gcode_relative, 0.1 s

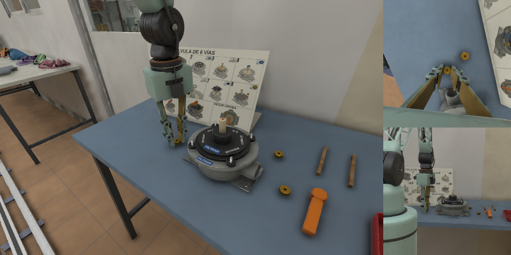R 639 -105 31, 0 0 -100, 93 -36 0, 26. Base. Camera 276 -490 406, 64 55 -54, 62 -78 -6

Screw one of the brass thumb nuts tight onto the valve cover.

G91 G1 X0.0 Y0.0 Z0.0 A0.0 B0.0 C0.0 S10.7
